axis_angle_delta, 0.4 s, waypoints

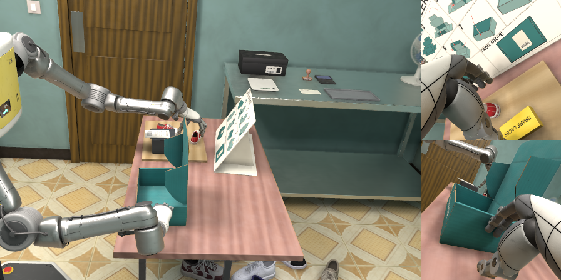R 621 -165 48, -3 56 -83, 30 80 53, 49, tips 13 18 134, 25 83 135, 6 84 135, -12 85 132. L 742 431 99, -7 26 -96, -97 -24 1, 97, tips 9 5 134, 25 -107 136, 7 -108 135, -11 -108 131. Base. Camera 666 -1244 922, 9 89 -45, 99 -6 8

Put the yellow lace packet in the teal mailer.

right position: 0.0 0.0 0.0; gripper: 4.9; thumb: 0.0 0.0 0.0; index: 0.0 0.0 0.0; ring: 0.0 0.0 0.0
left position: -0.1 0.0 -6.9; rotation: 0.47 -0.88 -0.04 0.1; gripper: 9.7; thumb: 0.0 -0.1 0.0; index: 0.0 0.1 0.0; middle: 0.0 0.0 0.0; ring: 0.0 0.0 0.0
base: 0.0 0.0 0.0
